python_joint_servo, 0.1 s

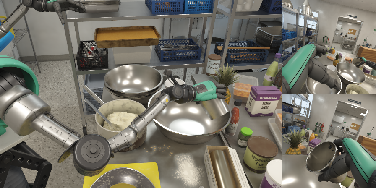R joints 15 62 -2 85 21 -34 64, 596 -591 248, 65 -6 -76, 57 -62 54, 87, tips 15 -6 125, 20 97 125, 4 96 125, -13 91 122, -28 92 108. L joints 59 49 -30 107 100 -49 33, 496 71 482, -3 -87 -50, -87 26 -41, 96, tips 15 12 123, 21 -106 124, 4 -106 125, -13 -107 122, -28 -104 102. Torso joints 371. Camera -166 -832 754, 66 51 -55, 61 -79 0
right.servo_j([0.268, 1.081, -0.027, 1.483, 0.368, -0.599, 1.113])
right.gripper.move(0.087)
right.move_thumb(0.015, -0.006, 0.125)
right.move_index(0.020, 0.097, 0.125)
right.move_middle(0.004, 0.096, 0.125)
right.move_ring(-0.013, 0.091, 0.122)
right.move_little(-0.028, 0.092, 0.108)
left.servo_j([1.034, 0.848, -0.524, 1.859, 1.738, -0.858, 0.570])
left.gripper.move(0.096)
left.move_thumb(0.015, 0.012, 0.123)
left.move_index(0.021, -0.106, 0.124)
left.move_middle(0.004, -0.106, 0.125)
left.move_ring(-0.013, -0.107, 0.122)
left.move_little(-0.028, -0.104, 0.102)
torso.move(0.371)

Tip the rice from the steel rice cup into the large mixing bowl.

right.servo_j([0.306, 1.109, -0.107, 1.477, 0.341, -0.597, 1.026])
right.gripper.move(0.071)
right.move_thumb(0.014, 0.026, 0.127)
right.move_index(0.020, 0.076, 0.126)
right.move_middle(0.004, 0.081, 0.124)
right.move_ring(-0.013, 0.088, 0.122)
left.servo_j([1.033, 0.849, -0.522, 1.860, 1.739, -0.858, 0.569])
